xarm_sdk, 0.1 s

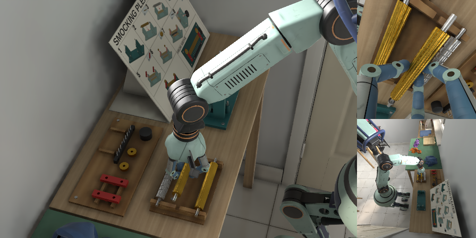R 428 227 55, 7 0 -100, 100 0 7, 17, tips 0 -20 145, 10 11 148, -10 11 148. Base. Camera 171 927 1051, 24 -64 -73, -95 -31 -4
arm.set_servo_cartesian([427.9, 227.0, 54.9, 176.1, 0.0, 90.3])
arm.set_gripper_position(104)
arm.move_thumb(0.0, -20.3, 144.5)
arm.move_index(9.8, 11.0, 148.1)
arm.move_middle(-10.4, 10.7, 148.2)
base.move(0.0, 0.0, 0.0)

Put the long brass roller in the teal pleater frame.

arm.set_servo_cartesian([427.7, 213.3, 89.3, 174.0, 0.1, 91.0])
arm.set_gripper_position(12)
arm.move_thumb(0.0, -2.0, 135.0)
arm.move_index(8.0, 0.7, 145.5)
arm.move_middle(-9.2, 0.7, 145.6)
base.move(-0.3, 0.0, 0.0)
